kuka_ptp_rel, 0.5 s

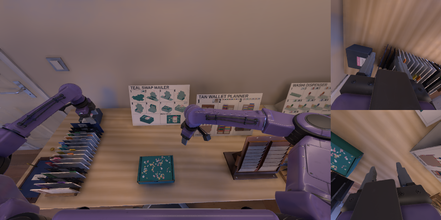R joints 96 44 73 116 -64 -92 48, 428 -124 143, 1 0 -100, 79 -62 1, 58. L joints 80 68 99 85 -63 -104 -29, 548 438 179, 7 1 -100, -98 -20 -7, 60. Torso joints 796. Base. Head 0 48. Camera 129 0 711, 67 0 -74, 0 -100 0

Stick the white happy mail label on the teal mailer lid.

R: PTP_REL {A1 -0.07, A2 0.04, A3 -0.03, A4 0.05, A5 -0.14, A6 0.08, A7 0.00}
L: PTP_REL {A1 -1.22, A2 -10.84, A3 2.58, A4 -29.40, A5 -3.32, A6 6.14, A7 -23.03}
